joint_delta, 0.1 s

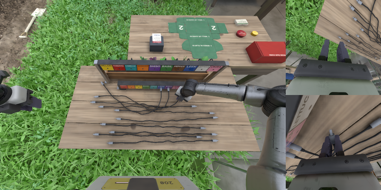R joints 80 46 -120 101 73 -56 97, 463 -266 44, 0 0 -100, -58 -81 0, 12. L joints 106 94 -99 128 94 -96 55, 330 450 333, 0 0 -100, 34 -94 0, 25. Torso joints 416. Base. Head 0 69. Camera 216 0 739, 36 0 -93, 0 -100 0

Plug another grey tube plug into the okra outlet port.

R506492492500503504413488 L500500500500500501500500 B500500500 E500500
